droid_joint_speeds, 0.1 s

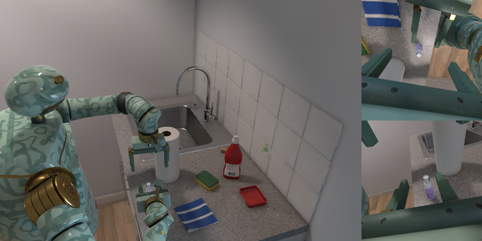R joints 31 58 -55 128 -82 28 -61, 344 -60 148, 18 95 -25, 98 -19 0, 52. L joints 89 4 -73 101 140 -137 -134, 356 -41 233, -2 0 -100, -98 20 2, 110. Torso joints 407. Base. Camera 122 -825 909, 36 78 -51, 91 -42 0

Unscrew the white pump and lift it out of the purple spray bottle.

[-0.12, -0.03, 0.18, 0.00, -0.05, 0.11, -0.03, 0.53, 0.24, 0.04, -0.21, -0.03, -0.12, 0.42, -0.30, 0.00, -0.045, 0.000, 0.003, 0.00]
